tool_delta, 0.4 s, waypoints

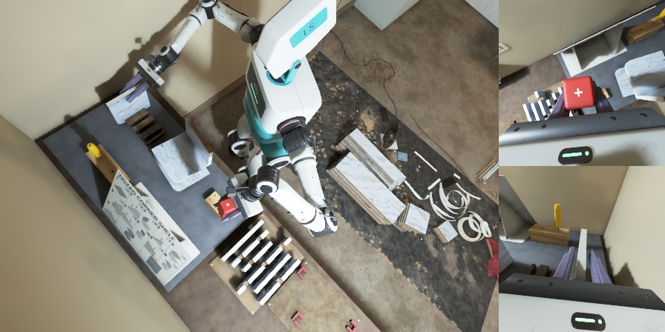R -342 1144 698, -67 37 -64, -69 0 72, 35. L 78 945 169, -39 90 -19, -44 0 90, 42. Base. Camera 1317, 17 93 33, 98 -18 0

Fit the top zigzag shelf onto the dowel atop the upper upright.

R451499519500500500500 L500500499500500500490 B500500500
